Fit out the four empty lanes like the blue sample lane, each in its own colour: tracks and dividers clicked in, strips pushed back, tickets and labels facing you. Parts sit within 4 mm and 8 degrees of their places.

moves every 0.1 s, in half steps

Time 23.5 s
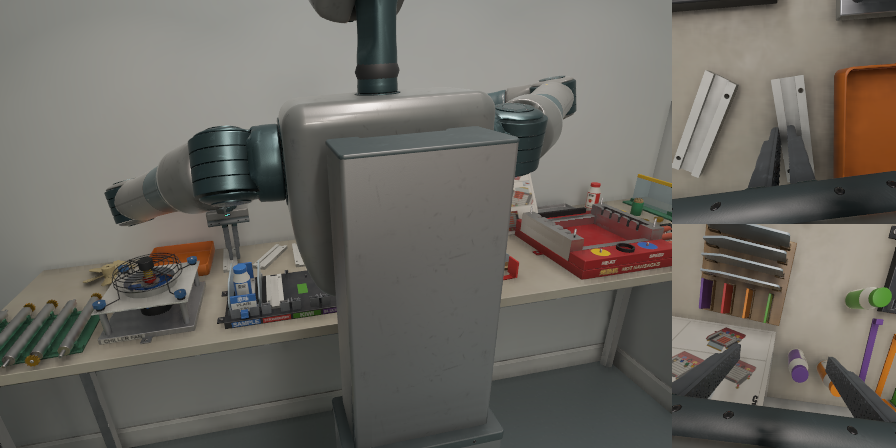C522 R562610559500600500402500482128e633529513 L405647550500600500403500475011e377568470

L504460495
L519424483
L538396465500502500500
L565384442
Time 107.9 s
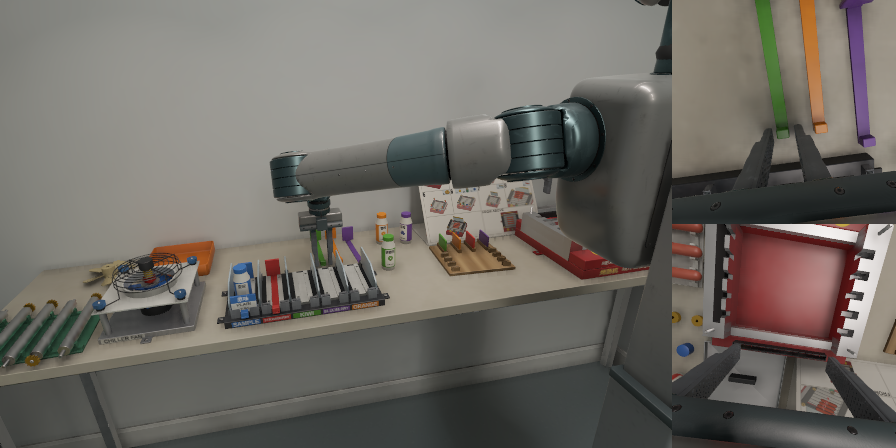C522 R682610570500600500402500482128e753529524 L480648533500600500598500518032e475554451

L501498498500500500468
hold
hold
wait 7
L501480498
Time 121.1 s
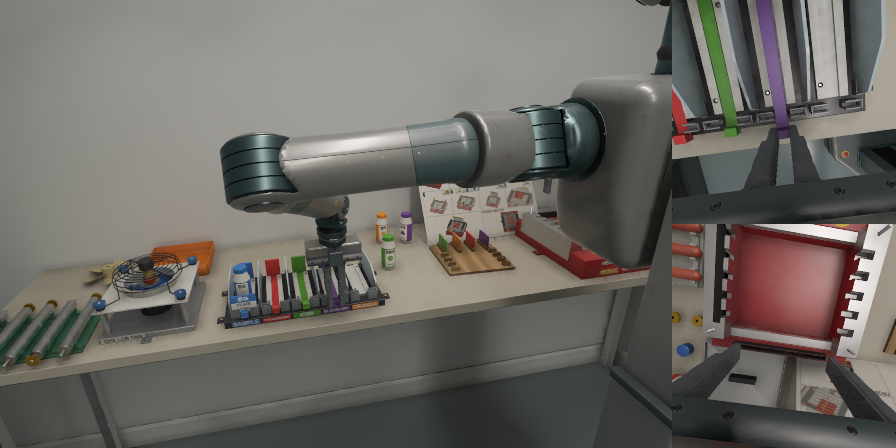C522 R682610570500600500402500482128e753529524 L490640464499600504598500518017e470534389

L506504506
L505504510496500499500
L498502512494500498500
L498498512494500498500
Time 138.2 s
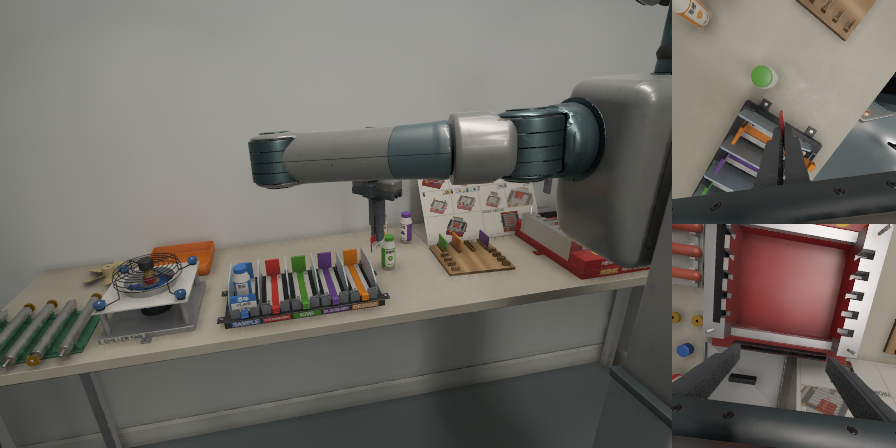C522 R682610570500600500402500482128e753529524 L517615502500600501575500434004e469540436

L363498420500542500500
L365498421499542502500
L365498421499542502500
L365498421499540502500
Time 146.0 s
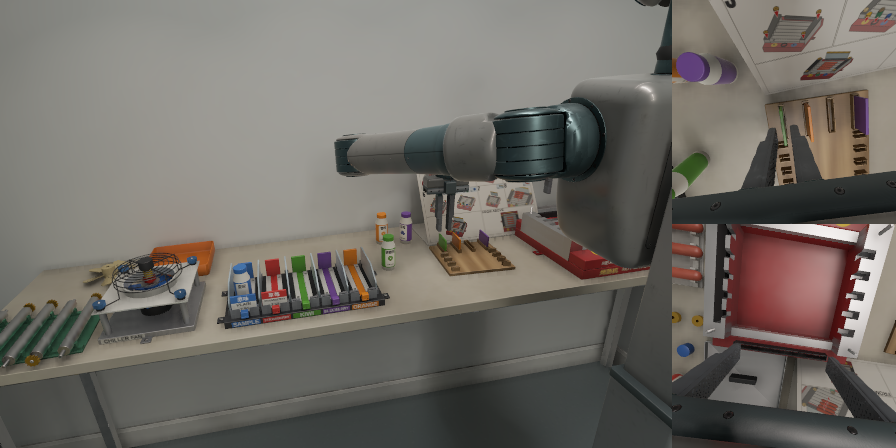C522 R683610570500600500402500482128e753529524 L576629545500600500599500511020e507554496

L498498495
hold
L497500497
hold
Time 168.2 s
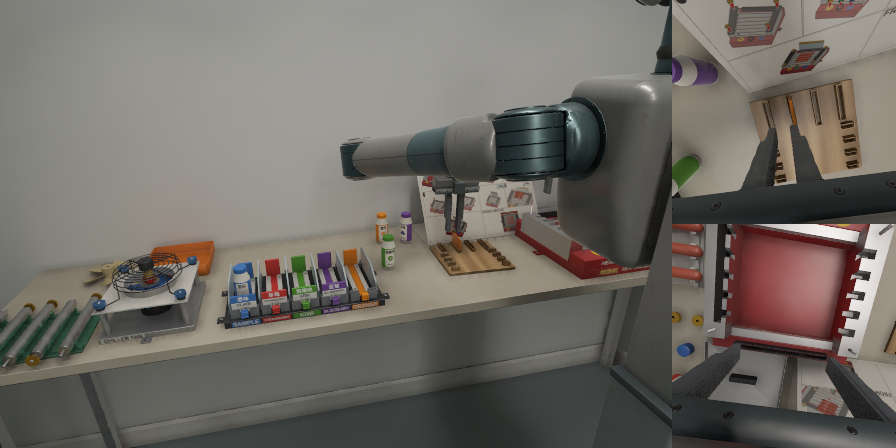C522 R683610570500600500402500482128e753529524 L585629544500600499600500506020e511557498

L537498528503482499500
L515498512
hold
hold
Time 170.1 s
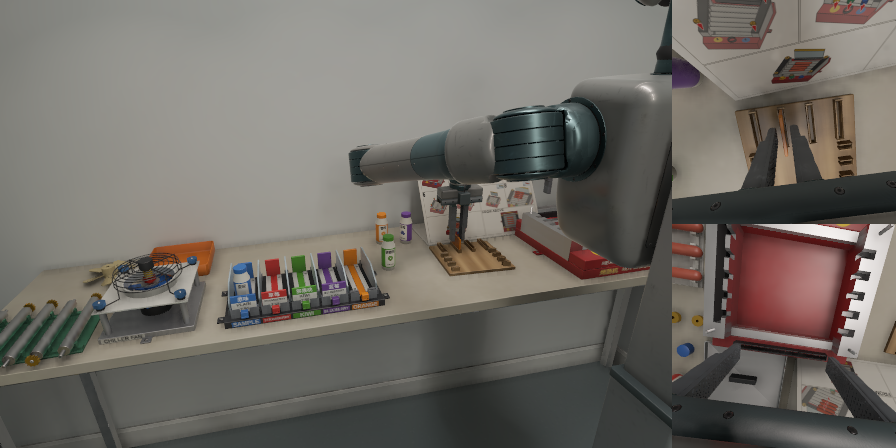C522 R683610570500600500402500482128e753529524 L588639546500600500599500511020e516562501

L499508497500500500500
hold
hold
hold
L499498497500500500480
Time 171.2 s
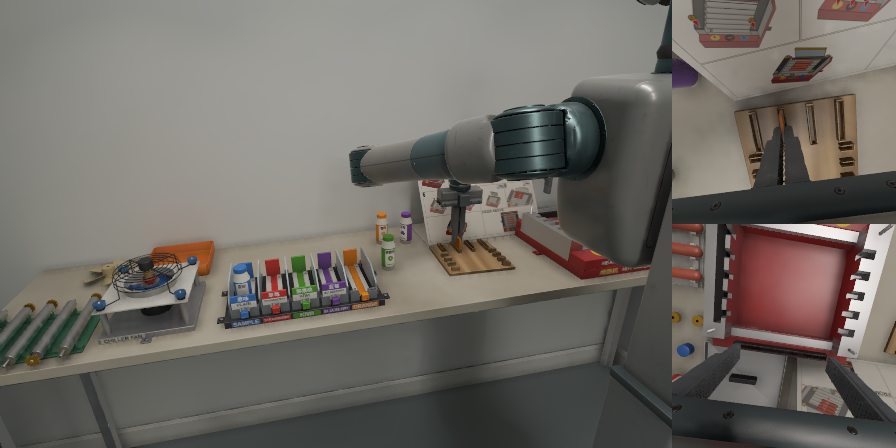C522 R683610570500600500402500482128e753529524 L588640546500600500599500511004e516562501

L499462497
L492430493500504500500
L484404484500508500500
L461392465500520500500
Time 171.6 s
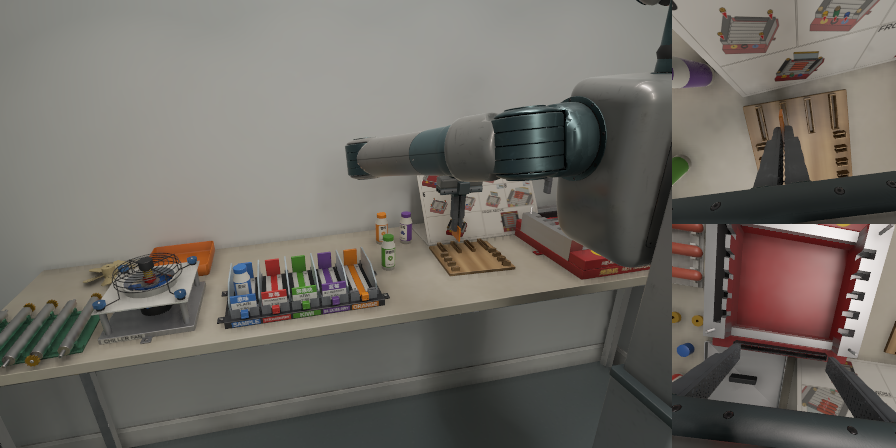C522 R683610570500600500402500482128e753529524 L586627545500600500600500508004e514557501

L436398441500534500500
L410428418498548499500
L394456404498556499500
L384482396497560501500
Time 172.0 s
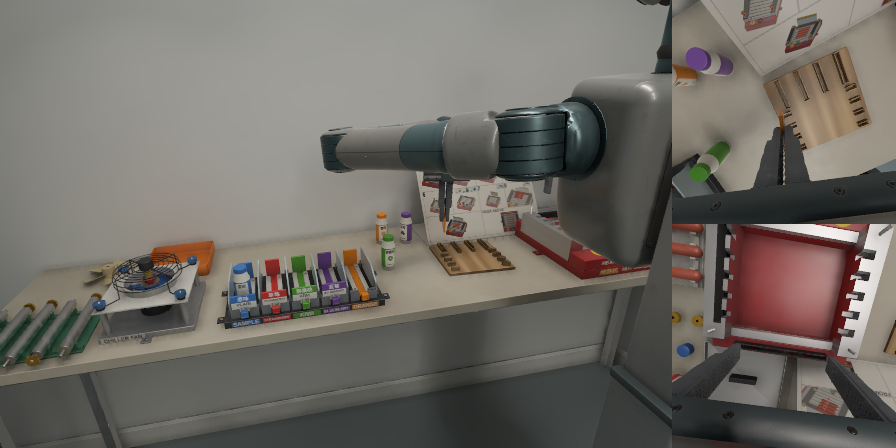C522 R683610570500600500402500482128e753529524 L571615531500600501598500480004e500549490

L382492395497562501500
L383498393497564501500e406482376
L385500394498564499500
L385500394498564499500
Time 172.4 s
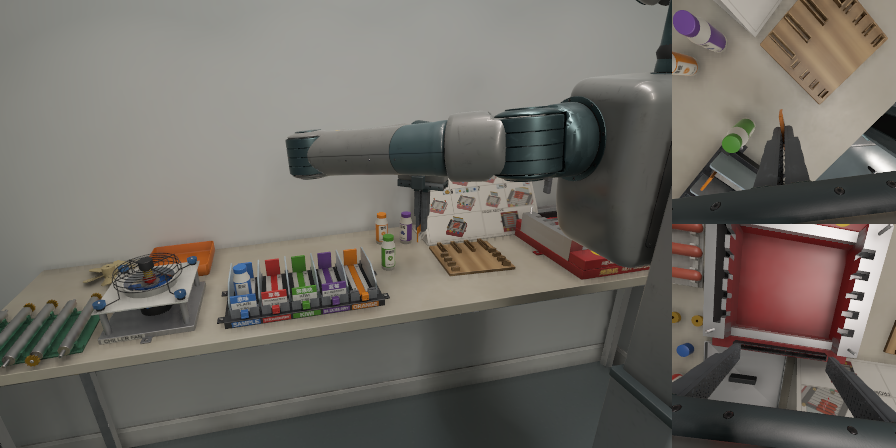C522 R683610570500600500402500482128e753529524 L550615513500600500583500444004e482546468

L385500392498562499500
L385500394500562500500
L385500394499562502500
L386498395499564502500
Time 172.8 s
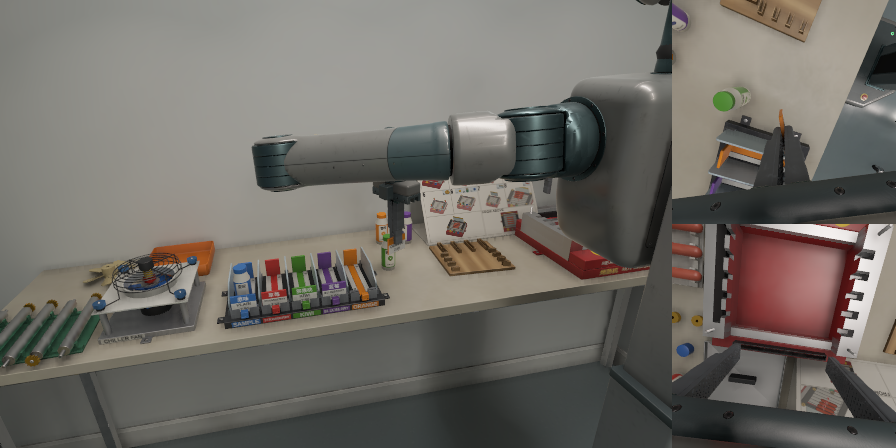C522 R682610570500600500402500482128e753529524 L530615495500600500556500417004e470543439

L388498395499562502500
L396498404500558500500
L409500415500552500500
L435512439497538501500
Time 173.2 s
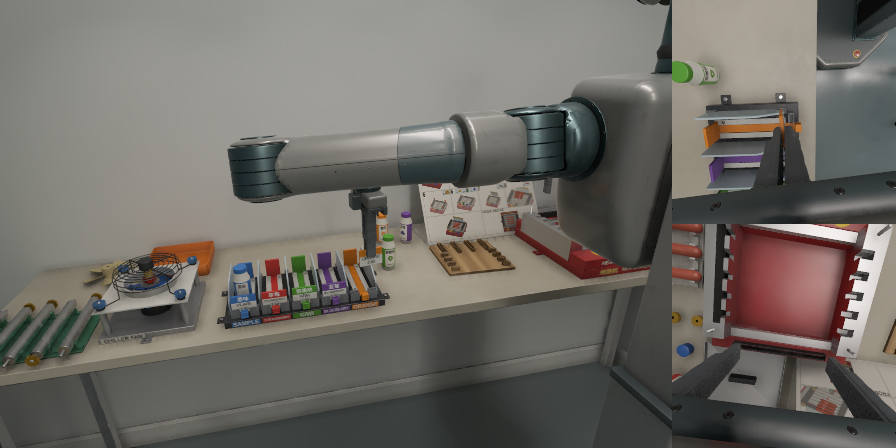C522 R682610570500600500402500482128e753529524 L512615479501600501525500403004e467538409

L459530460499524502500
L481554481499512502500
L492570493
L501564498
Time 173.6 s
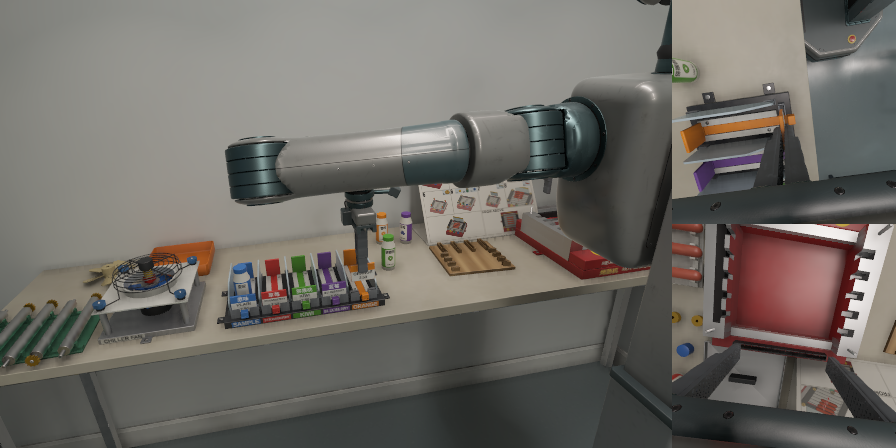C522 R682610570500600500402500482128e753529524 L508625475500600500518500402004e468537403

L503546499
L503522497
L501508496
hold
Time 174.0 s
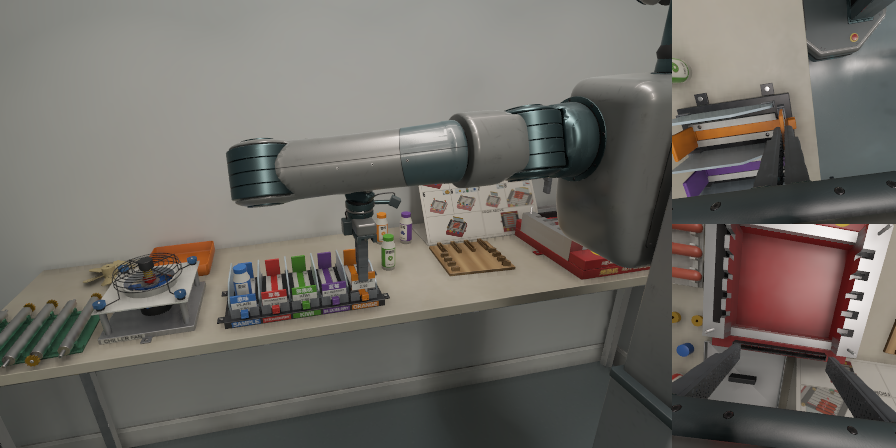C522 R682610570500600500402500482128e753529524 L508630475500600500518500402004e467539404

hold
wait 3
L504496501
hold
hold
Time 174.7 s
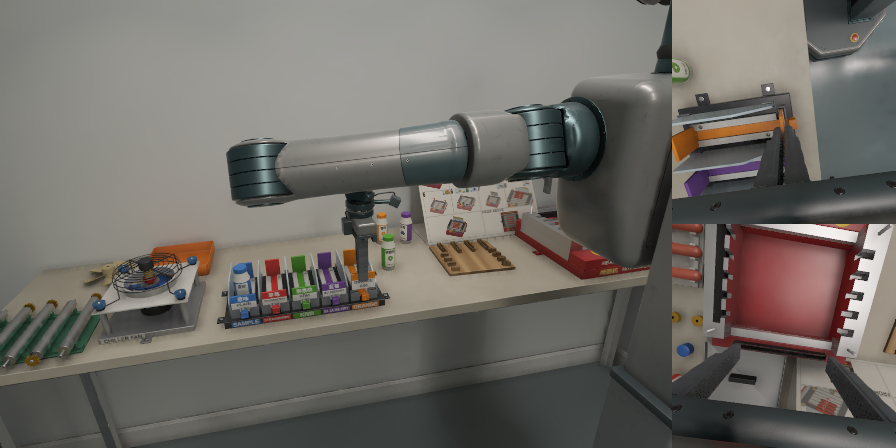C522 R682610570500600500402500482128e753529524 L508630476500600500518500402004e467539404

L503498499
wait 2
L501502498
L499504497
L499510497
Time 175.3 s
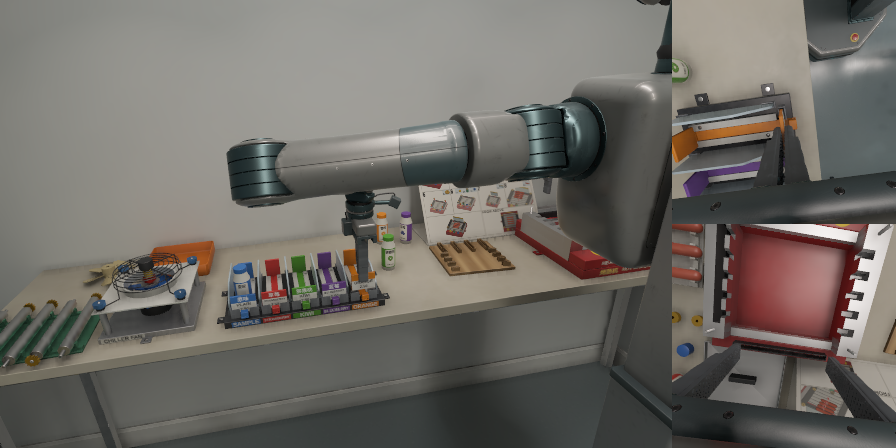C522 R682610570500600500402500482128e753529524 L508630476500600500518500402004e467539404

L501512498
L501514498
L501514498
L501512498
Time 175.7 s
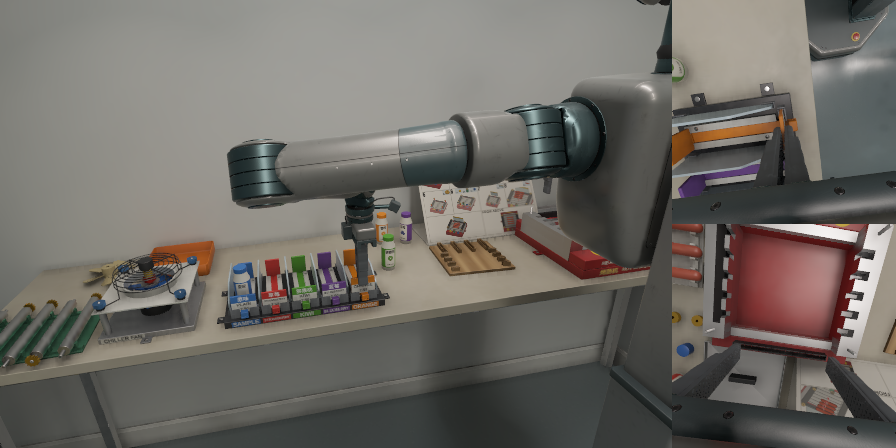C522 R682610570500600500402500482128e753529524 L508633476500600500518500402004e467539405

L503510499
L503506499
hold
hold
L501498498
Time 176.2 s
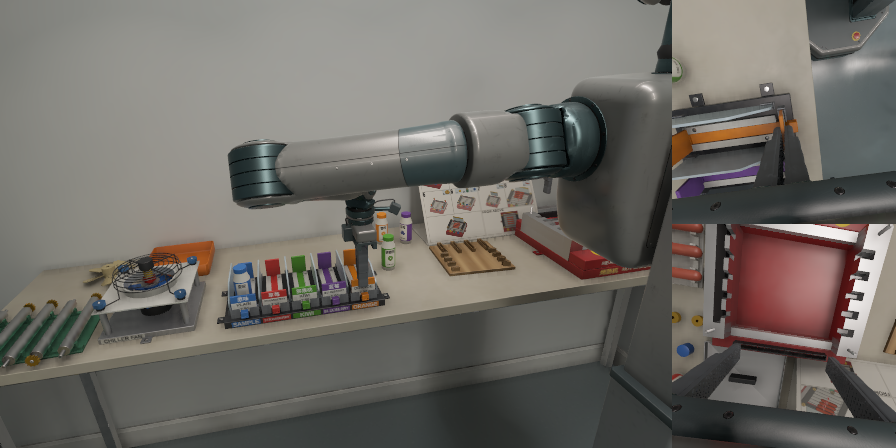C522 R682610570500600500402500482128e753529524 L508634476500600500518500402004e467540406

hold
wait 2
L501498498500500500516
hold
hold
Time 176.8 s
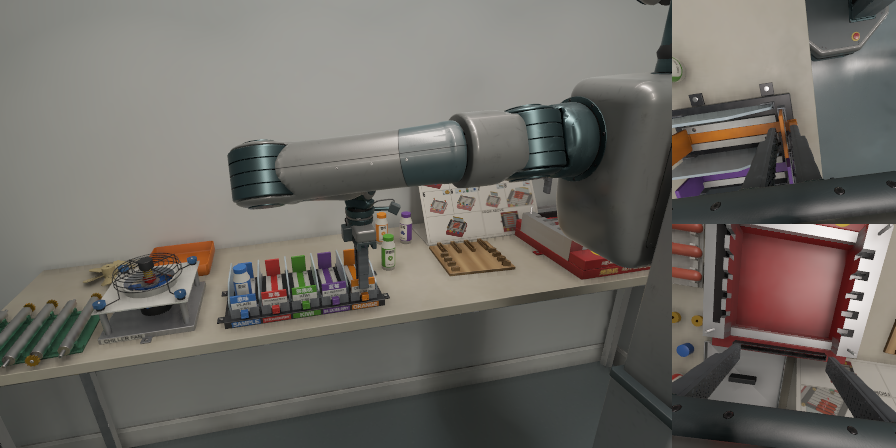C522 R682610570500600500402500482128e753529524 L508634476500600500518500402020e467540405

L503498499
L503492499
L503480499
L504458501500502500500
L506426508500506500500
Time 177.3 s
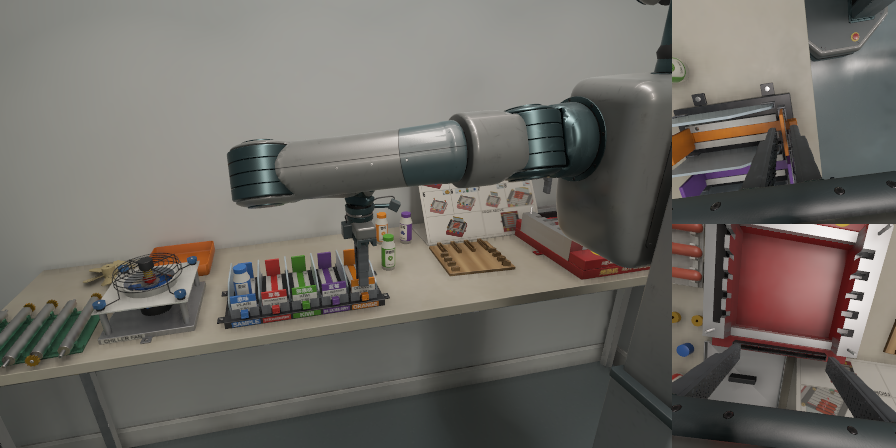C522 R682610570500600500402500482128e753529524 L508631476500600500518500402020e467539405

L512410525500516500500
L523418555500534500500
L537442587500552500529
L548470616500570500500
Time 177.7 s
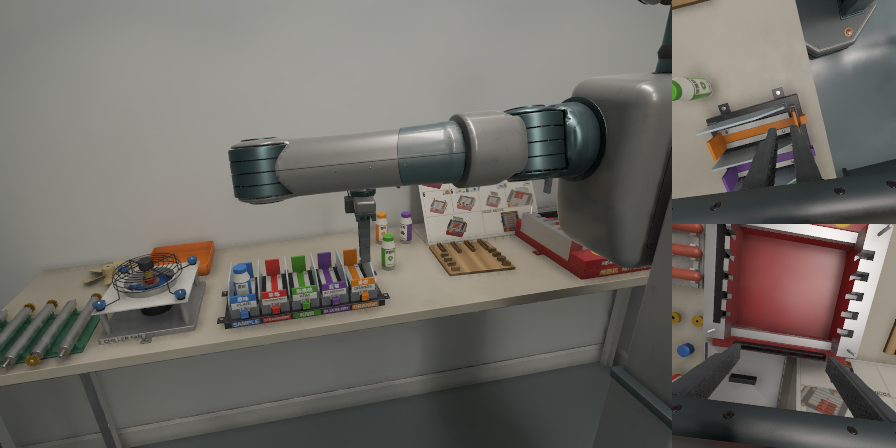C522 R682610570500600500402500482128e753529524 L511618484500600500500500400031e467539412

L555486634500580500500e513526661
L557496641500584500500
L557496639499582502500
L554496629502578501500
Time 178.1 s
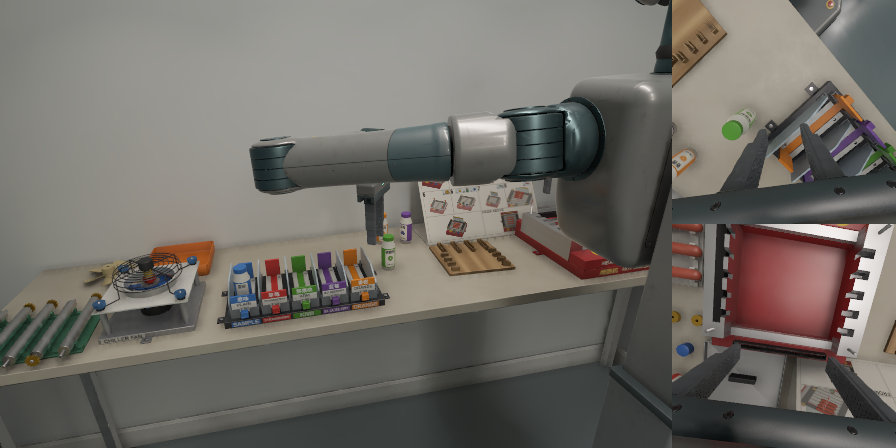C522 R682610570500600500402500482128e753529524 L520616508501600499453499412049e470544440

L548498612502568501500
L533498581502550501500
L521498550502532501500
L509498522
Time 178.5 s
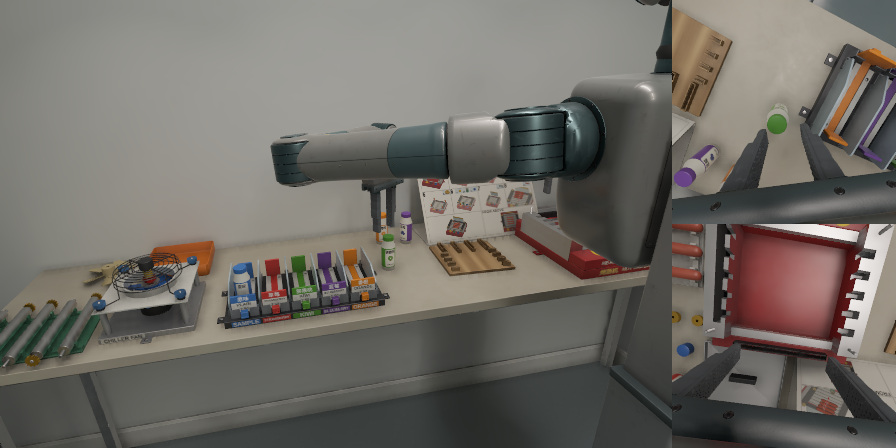C522 R682610570500600500402500482128e753529524 L527616525500600499426499433049e476546457

hold
hold
hold
hold
hold
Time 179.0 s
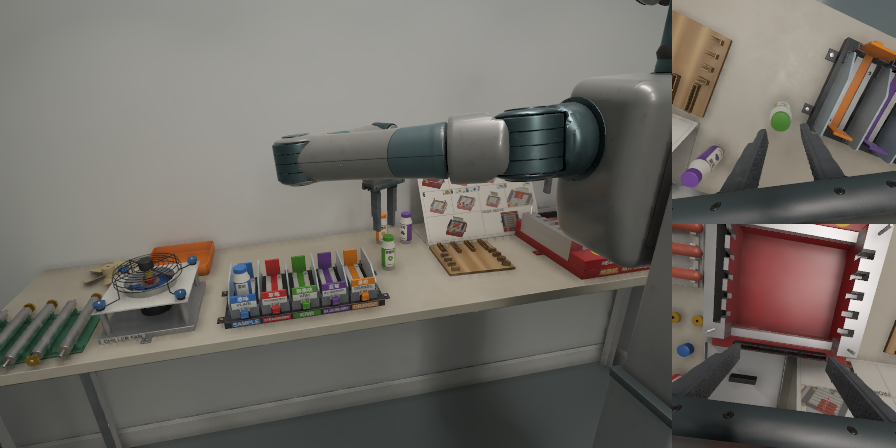C522 R682610570500600500402500482128e753529524 L527616526500600500424500434049e477546458

hold
L499498496
hold
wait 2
L508502494
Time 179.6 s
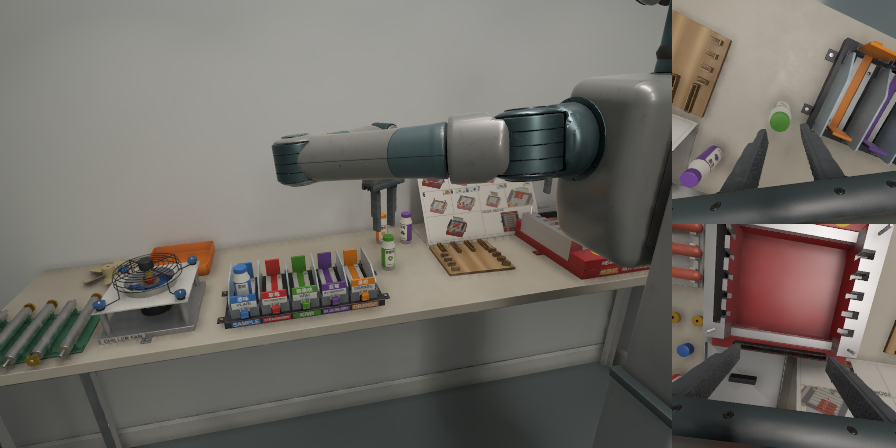C522 R682610570500600500402500482128e753529524 L527616525500600500424500434049e476546457

L513508492
L516514491
L513522492
L511530493
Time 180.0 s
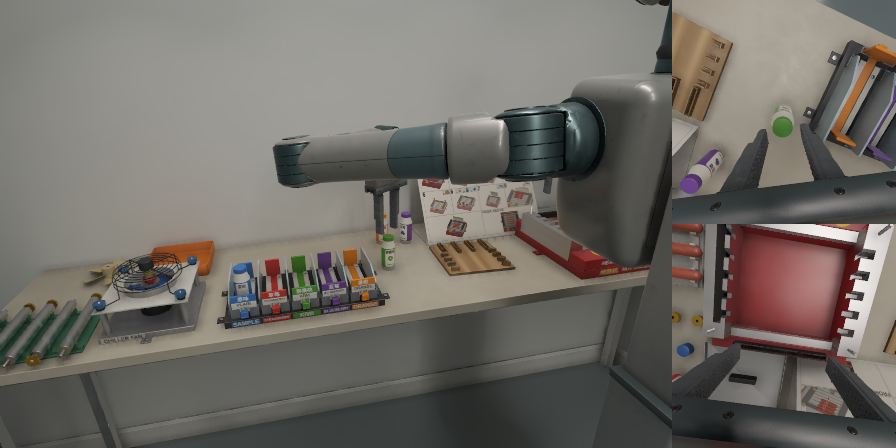C522 R682610570500600500402500482128e753529524 L529619525500600500425500434049e477547458

L506538496
L501536496
L501530498
L501518498
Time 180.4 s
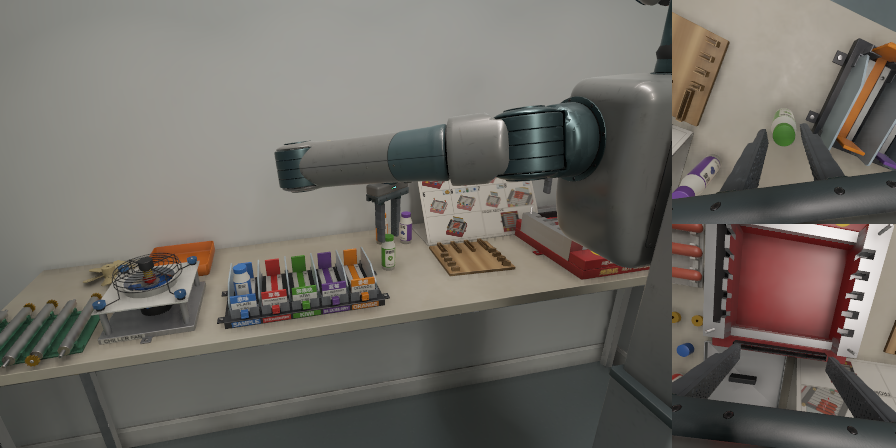C522 R682610570500600500402500482128e753529524 L530625524500600500425500434049e477550458

hold
hold
hold
L501498498500500500480
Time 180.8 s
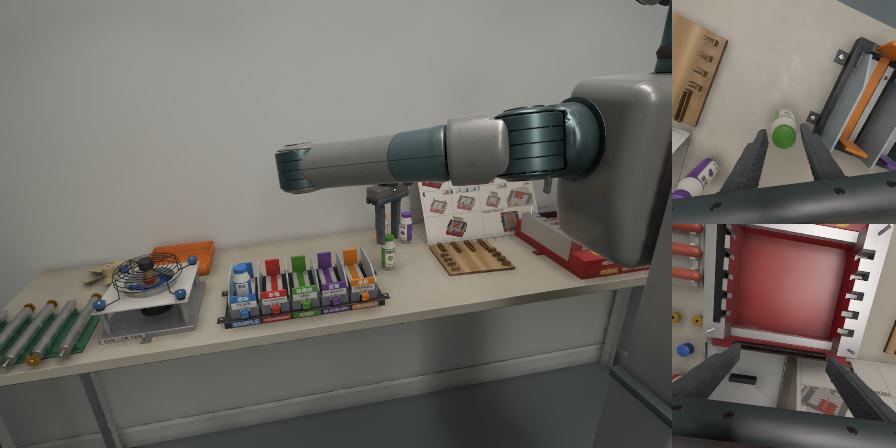C522 R682610570500600500402500482128e753529524 L530626524500600500425500434049e477550458

hold
hold
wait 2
L501498498502500501496
hold
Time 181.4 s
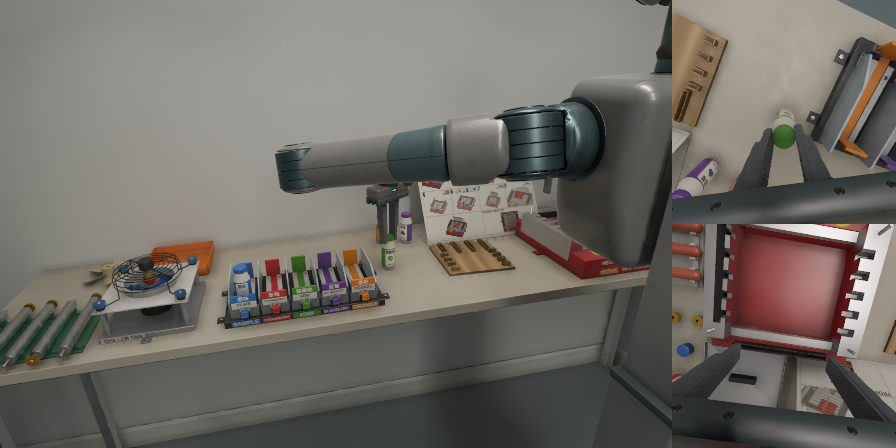C522 R682610570500600500402500482128e753529524 L530626524500600500424500434031e477550458

hold
L501498498500500500500
hold
L501490498
L501476498e499482504
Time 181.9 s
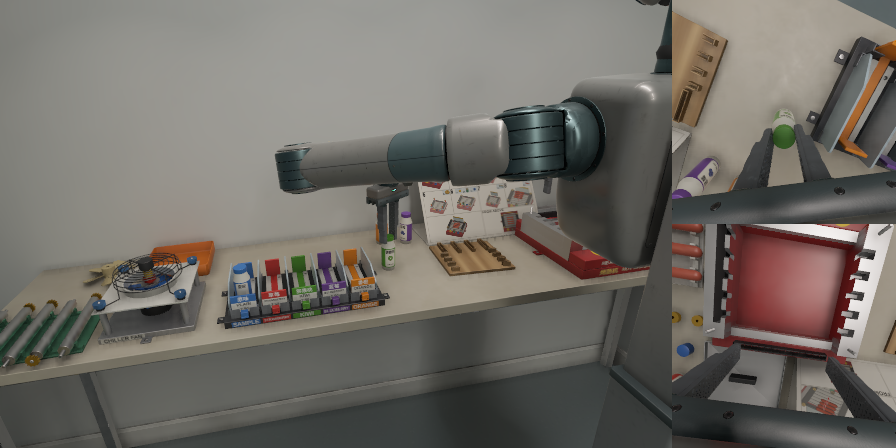C522 R682610570500600500402500482128e753529524 L530626524500600500424500434031e477550458

L498448495e497474501
L491416490e492460493
L474392476
L451384459
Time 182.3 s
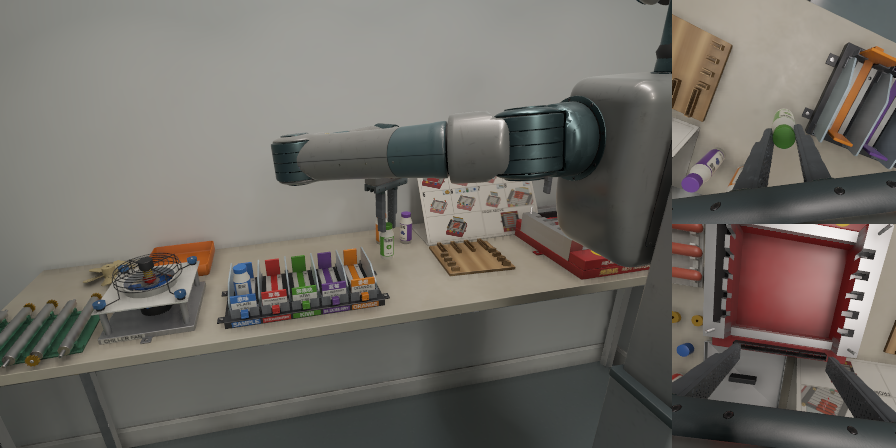C522 R682610570500600500402500482128e753529524 L528614523500600500425500434031e476544456

L424398438
L403424421500502500500
L388454410
L381476405
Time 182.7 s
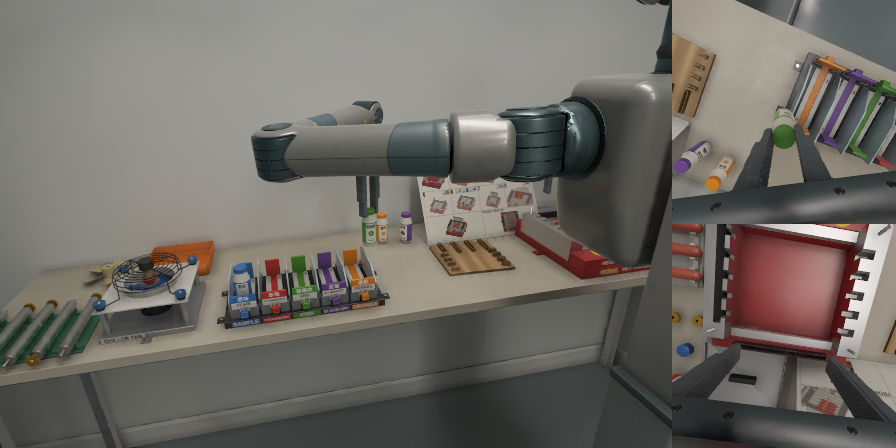C522 R682610570500600500402500482128e753529524 L513599511500600501424501435031e469538437

L381490405
L381496405
L381498405497502501500
L381498403
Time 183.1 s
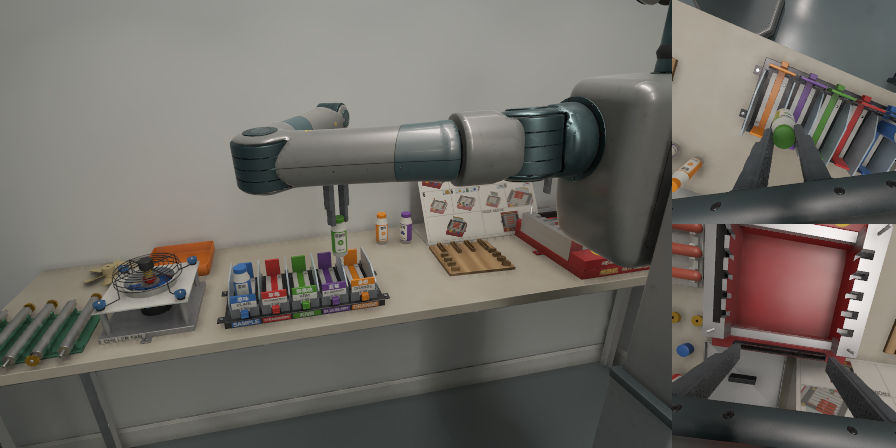C522 R682610570500600500402500482128e753529524 L491599494501600500424501435031e467536413

L388498410499502502500
L399500418
L421514436
L449534457
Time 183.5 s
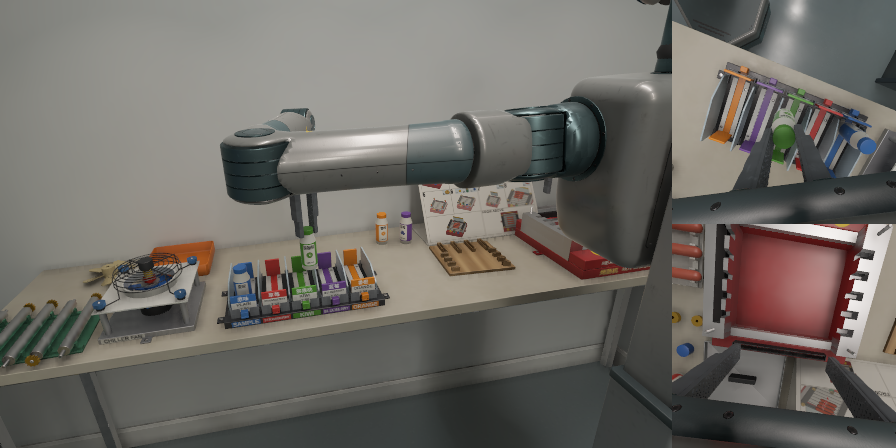C522 R682610570500600500402500482128e753529524 L473599480500600500423500436031e469533395

L474558476
L491576490
L499574496
L503556499
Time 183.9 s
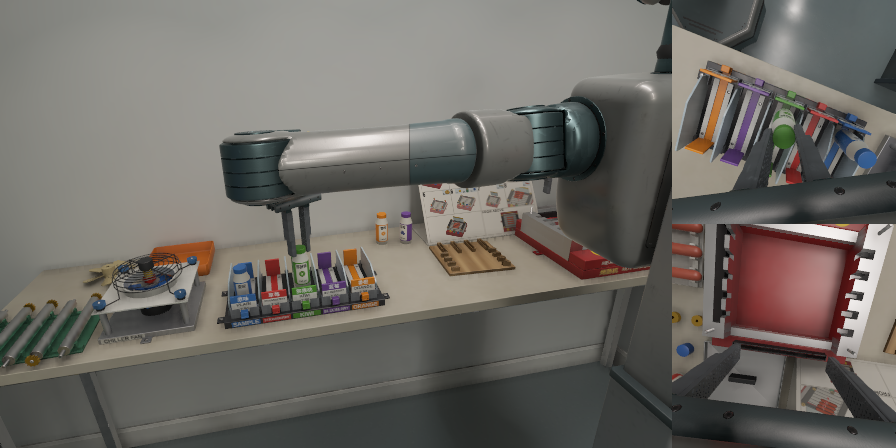C522 R682610570500600500402500482128e753529524 L469612477500600499423500436031e469533393

L503530499
L503512497
hold
hold
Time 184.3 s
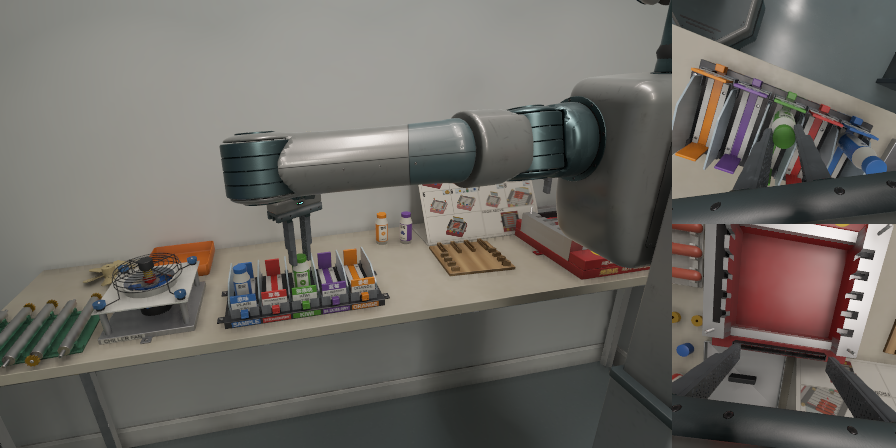C522 R682610570500600500402500482128e753529524 L469616477500600500423500436031e469534393

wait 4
L504494501
hold
hold
hold
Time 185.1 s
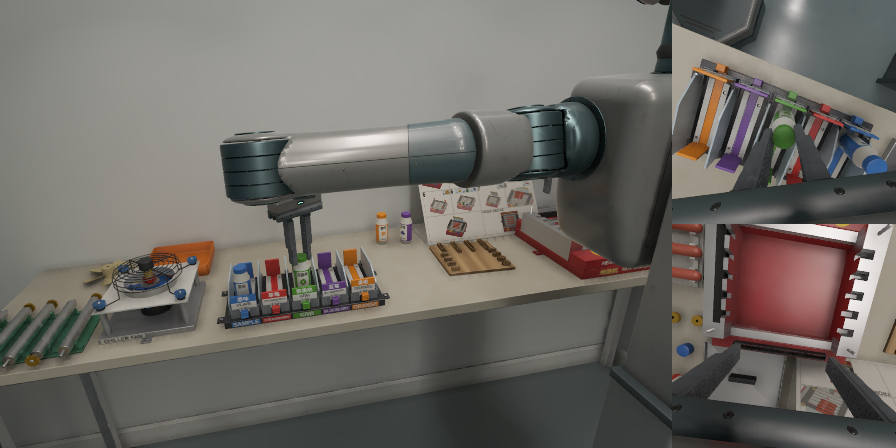C522 R682610570500600500402500482128e753529524 L469616478500600500423500436031e469534393

hold
L503502497
L501506496501502498500
L501508496
L501508498
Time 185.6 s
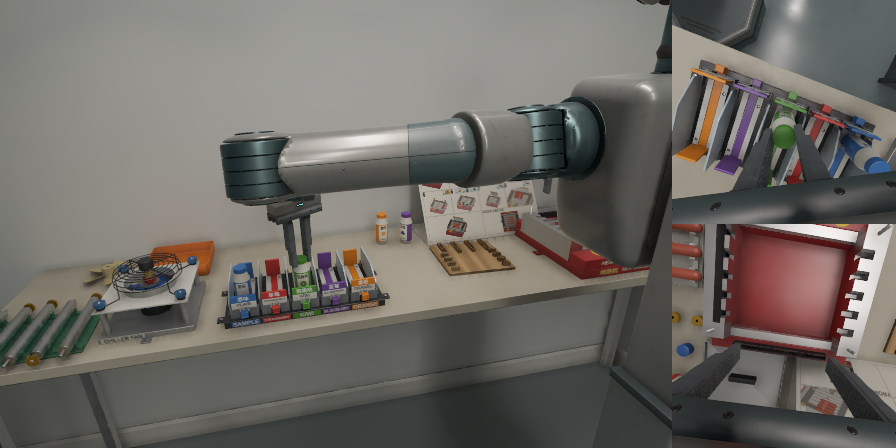C522 R682610570500600500402500482128e753529524 L469617477501600500422501437031e469534393

L503506499
L503504499
hold
hold
L503500497500500500518
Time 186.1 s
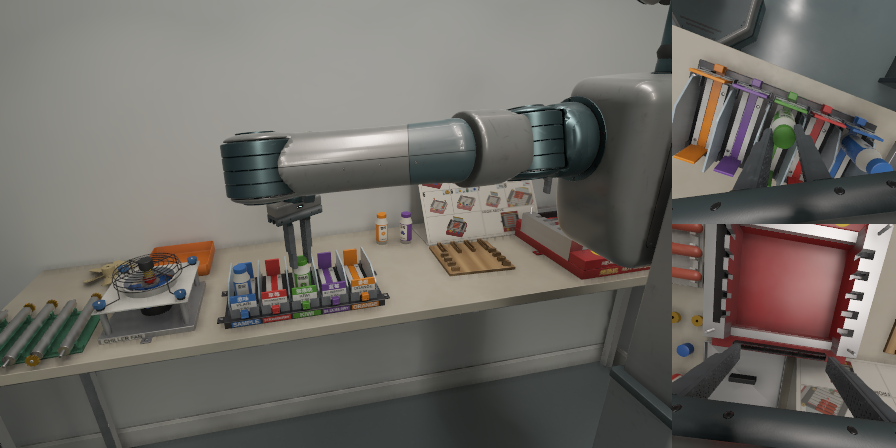C522 R682610570500600500402500482128e753529524 L469618477501600500423501437031e469534394

hold
hold
hold
L503494499
